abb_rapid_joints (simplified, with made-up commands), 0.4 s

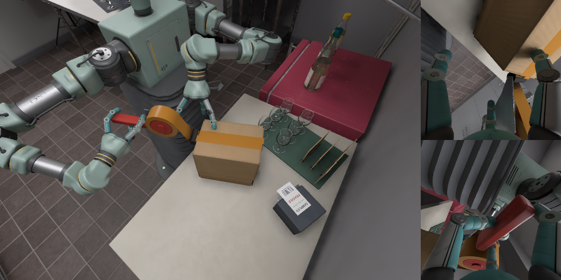R joints 78 101 -110 123 -46 101 34, 154 -281 236, -33 94 -2, 3 4 100, 64, tips 0 2 131, 48 35 146, -49 31 147. L joints 83 3 -77 130 -149 113 80, 324 -122 198, 23 -40 -89, 96 -4 27, 142, tips 0 83 146, 71 -41 147, -71 -41 146. Torso joints 404. Base. Camera 667 -441 754, -37 41 -83, 80 60 -6
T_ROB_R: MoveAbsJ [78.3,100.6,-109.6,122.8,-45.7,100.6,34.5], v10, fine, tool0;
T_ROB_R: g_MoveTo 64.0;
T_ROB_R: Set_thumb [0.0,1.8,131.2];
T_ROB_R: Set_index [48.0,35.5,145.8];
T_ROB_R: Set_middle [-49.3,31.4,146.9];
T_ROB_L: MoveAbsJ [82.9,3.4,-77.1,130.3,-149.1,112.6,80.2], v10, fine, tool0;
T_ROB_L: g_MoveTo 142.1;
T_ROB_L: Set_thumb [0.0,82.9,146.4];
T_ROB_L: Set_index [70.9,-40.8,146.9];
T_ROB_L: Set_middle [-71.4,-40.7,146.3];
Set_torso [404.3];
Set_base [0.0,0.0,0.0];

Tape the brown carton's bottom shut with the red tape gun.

T_ROB_R: MoveAbsJ [78.4,99.7,-109.8,122.3,-45.2,100.0,33.5], v10, fine, tool0;
T_ROB_R: g_MoveTo 48.9;
T_ROB_R: Set_thumb [0.0,16.7,116.8];
T_ROB_R: Set_index [47.6,19.8,146.2];
T_ROB_R: Set_middle [-40.5,16.4,146.4];
T_ROB_L: MoveAbsJ [81.2,3.9,-76.5,128.5,-146.7,111.8,78.9], v20, fine, tool0;
T_ROB_L: g_MoveTo 133.7;
T_ROB_L: Set_thumb [0.0,66.3,151.5];
T_ROB_L: Set_index [70.9,-40.6,147.0];
T_ROB_L: Set_middle [-71.4,-40.6,146.4];
